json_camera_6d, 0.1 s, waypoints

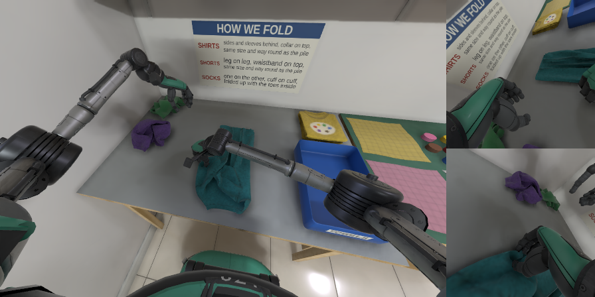R -86 55 620, 2 64 77, -66 -57 49, 22, tips 14 26 125, 21 63 126, 4 63 126, -13 65 122, -28 67 110. L -168 -175 621, 2 65 76, -81 46 -37, 36, tips 15 -21 124, 21 -72 125, 4 -73 125, -12 -73 121, -27 -75 109. Base. Head 9 43. Camera 522, -2 -65 -76
{"right": {"position": [-0.086, 0.055, 0.620], "rotation": [-0.753, 0.513, -0.412, -0.658, -0.572, 0.490], "gripper": 0.022, "thumb": [0.014, 0.026, 0.125], "index": [0.021, 0.063, 0.126], "middle": [0.004, 0.063, 0.126], "ring": [-0.013, 0.065, 0.122], "little": [-0.028, 0.067, 0.110]}, "left": {"position": [-0.168, -0.175, 0.621], "rotation": [0.592, 0.603, -0.534, -0.806, 0.459, -0.374], "gripper": 0.036, "thumb": [0.015, -0.021, 0.124], "index": [0.021, -0.072, 0.125], "middle": [0.004, -0.073, 0.125], "ring": [-0.012, -0.073, 0.121], "little": [-0.027, -0.075, 0.109]}, "base": [0.000, 0.000, 0.000], "head": [0.151, 0.751]}

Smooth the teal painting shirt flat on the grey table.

{"right": {"position": [-0.085, 0.056, 0.623], "rotation": [-0.753, 0.513, -0.411, -0.657, -0.574, 0.489], "gripper": 0.007, "thumb": [0.015, 0.035, 0.124], "index": [0.021, 0.055, 0.125], "middle": [0.004, 0.055, 0.125], "ring": [-0.013, 0.058, 0.122], "little": [-0.027, 0.059, 0.109]}, "left": {"position": [-0.168, -0.175, 0.622], "rotation": [0.594, 0.604, -0.532, -0.804, 0.465, -0.370], "gripper": 0.037, "thumb": [0.015, -0.021, 0.124], "index": [0.021, -0.073, 0.125], "middle": [0.004, -0.073, 0.125], "ring": [-0.013, -0.072, 0.122], "little": [-0.027, -0.075, 0.109]}, "base": [0.000, 0.000, 0.000], "head": [0.149, 0.750]}
